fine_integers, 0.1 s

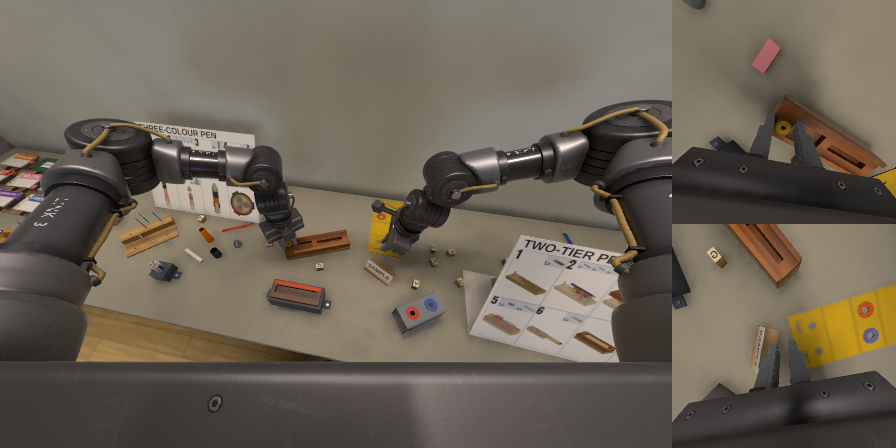R 460 -142 98, 15 23 -96, 96 -28 8, 14. L 488 150 60, 0 0 -100, 54 -84 0, 27. Base. Head 0 54. Camera 124 0 663, 59 0 -81, 0 -100 0
46011,-14232,9821,-24088,-18265,-3891,1367,48822,15004,6002,30139,8752,8,2730,0,0,0,11,9411

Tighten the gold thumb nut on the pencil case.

45990,-14243,9791,-24086,-18265,-3889,1367,48737,14999,5986,27060,15903,18,2730,1,0,-1,9,9401
